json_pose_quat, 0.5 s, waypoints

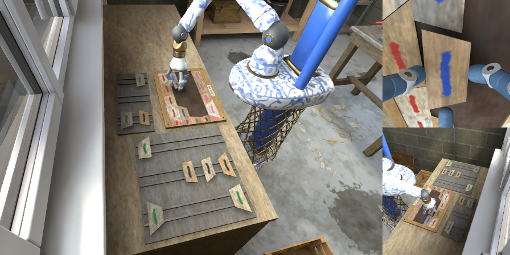R 464 -83 33, 4 27 -96, -87 49 10, 54, tips 0 -32 146, 29 17 147, -34 19 147. Base. Camera 703 814 781, -23 -61 -76, -96 25 10
{"arm": {"position": [0.464, -0.083, 0.033], "rotation": [0.084, -0.494, 0.859, 0.106], "gripper": 0.054, "thumb": [0.000, -0.032, 0.146], "index": [0.029, 0.017, 0.147], "middle": [-0.034, 0.019, 0.147]}, "base": [0.000, 0.000, 0.000]}

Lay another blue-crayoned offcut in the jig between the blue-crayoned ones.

{"arm": {"position": [0.468, -0.082, 0.024], "rotation": [0.084, -0.497, 0.857, 0.106], "gripper": 0.051, "thumb": [0.000, -0.031, 0.146], "index": [0.027, 0.014, 0.147], "middle": [-0.034, 0.020, 0.147]}}
